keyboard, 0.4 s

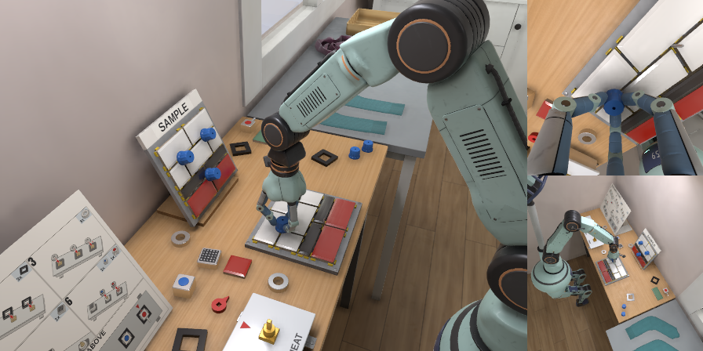R 41 684 720, 0 100 -1, 99 0 -13, 22, tips 0 -21 145, 16 9 144, -16 10 144. Base. Camera 732, 0 61 79, 100 1 0

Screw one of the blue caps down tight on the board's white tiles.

> s1 e14 x15
